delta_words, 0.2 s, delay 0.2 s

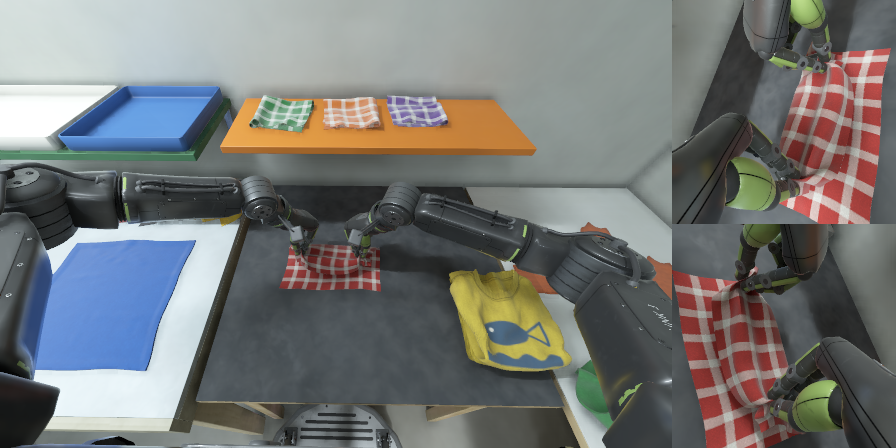R 63 547 382, 12 98 -14, -65 18 74, 0, tips 15 40 125, 23 51 126, 4 49 126, -10 43 56, -22 42 51. L -87 545 390, -14 98 -13, -73 -19 -66, 0, tips 14 -36 126, 22 -47 125, 8 -49 126, -10 -43 56, -22 -42 51. Base. Camera 610, 0 75 66, 100 0 0

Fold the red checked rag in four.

R left 1 down 21 near 19 tipnear 3 tipright 3t502522491i497488495m501490494r500500500l500500500 L left 3 down 21 near 19 tipnear 3 tipleft 4t504473490i498510496m497511494r500500500l500500500 B500500500
